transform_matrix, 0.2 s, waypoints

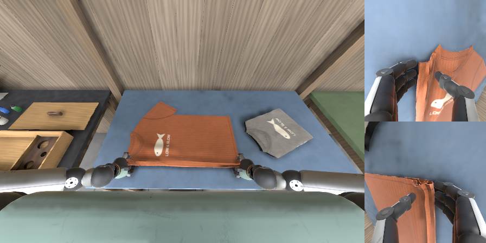R 315 -308 852, 45 -2 -89, -89 1 -45, 38, tips 0 -28 145, 23 27 147, 0 27 146, -23 27 147. L 321 296 854, 46 0 -89, 89 -1 46, 37, tips 0 28 145, 23 -27 147, 0 -27 147, -23 -27 147. Base. Head 0 55. Camera 124 0 1540, 57 0 -82, 0 -100 0
right matrix: -0.015 -0.892 0.453 0.315 -1.000 0.006 -0.021 -0.308 0.016 -0.453 -0.891 0.852; gripper: 0.038; thumb: 0.000 -0.028 0.145; index: 0.023 0.027 0.147; middle: 0.000 0.027 0.146; ring: -0.023 0.027 0.147
left matrix: 0.006 0.890 0.456 0.321 1.000 -0.009 0.003 0.296 0.007 0.456 -0.890 0.854; gripper: 0.037; thumb: 0.000 0.028 0.145; index: 0.023 -0.027 0.147; middle: 0.000 -0.027 0.147; ring: -0.023 -0.027 0.147
base: 0.000 0.000 0.000
head: 0.001 0.961

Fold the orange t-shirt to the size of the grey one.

right matrix: -0.015 -0.898 0.440 0.311 -1.000 0.006 -0.021 -0.307 0.016 -0.440 -0.898 0.854; gripper: 0.040; thumb: 0.000 -0.031 0.145; index: 0.023 0.029 0.147; middle: 0.000 0.029 0.146; ring: -0.023 0.029 0.147
left matrix: 0.006 0.896 0.444 0.317 1.000 -0.009 0.003 0.296 0.006 0.444 -0.896 0.855; gripper: 0.041; thumb: 0.000 0.031 0.145; index: 0.023 -0.029 0.147; middle: 0.000 -0.029 0.147; ring: -0.023 -0.029 0.147
head: -0.001 0.961
